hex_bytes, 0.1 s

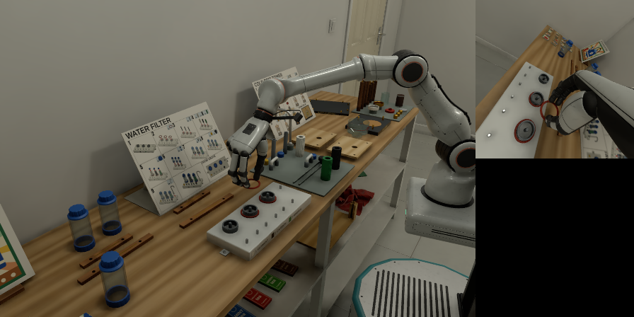R 41 610 1090, 2 100 1, -72 3 -69, 36, tips 21 41 176, 33 96 178, 9 100 179, -14 60 80, -31 59 72. Base. Camera 1517, 0 44 90, 100 0 0

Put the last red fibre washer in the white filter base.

89690E81A7F580A90BD83800800800800800800800800800800800800800800800800800800
